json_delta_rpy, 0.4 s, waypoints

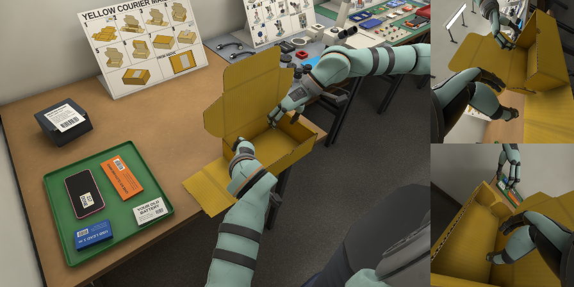R 505 -51 98, 12 5 -99, 24 97 8, 48, tips 12 9 104, 18 70 105, 3 70 105. L 464 154 108, 51 0 -86, -60 72 -35, 48, tips 12 -9 105, 17 -70 106, 3 -70 105. Base. Camera 116 458 647, 57 -40 -72, -57 -82 0

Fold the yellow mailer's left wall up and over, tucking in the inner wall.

{"right": {"position": {"x": 6.9, "y": 20.4, "z": -64.6}, "rotation": {"roll": -2.5, "pitch": 6.2, "yaw": -7.1}, "grip": 0.73, "thumb": {"thumb_x": 0.3, "thumb_y": -7.2, "thumb_z": 0.1}, "index": {"index_x": 0.0, "index_y": 6.8, "index_z": 0.1}, "middle": {"middle_x": 0.0, "middle_y": 6.6, "middle_z": 0.0}}, "left": {"position": {"x": -16.6, "y": 32.3, "z": -4.3}, "rotation": {"roll": -13.9, "pitch": 4.2, "yaw": 21.7}, "grip": 0.73, "thumb": {"thumb_x": 0.0, "thumb_y": 6.3, "thumb_z": 0.0}, "index": {"index_x": 0.0, "index_y": -6.5, "index_z": 0.0}, "middle": {"middle_x": 0.0, "middle_y": -6.5, "middle_z": 0.0}}, "base": {"forward": 0.1, "left": 0.0, "turn_left": 0.0}}
